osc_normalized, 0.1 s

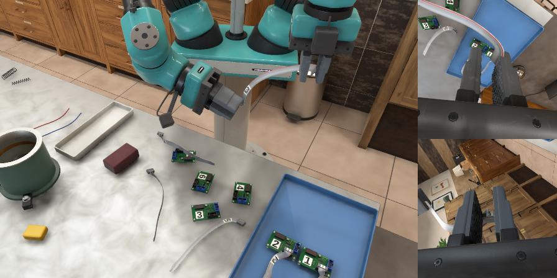R 669 53 999, 25 90 -34, -24 -29 -93, 16. L 685 189 1105, -1 -1 -100, 2 100 -1, 16. Camera 1184 95 1395, -72 -13 -68, -16 99 -1

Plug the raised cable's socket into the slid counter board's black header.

[-0.002, -0.023, 0.006, -0.005, -0.008, 0.007, 0.84, 0.013, -0.008, -0.013, 0.000, 0.000, 0.041, -0.15]
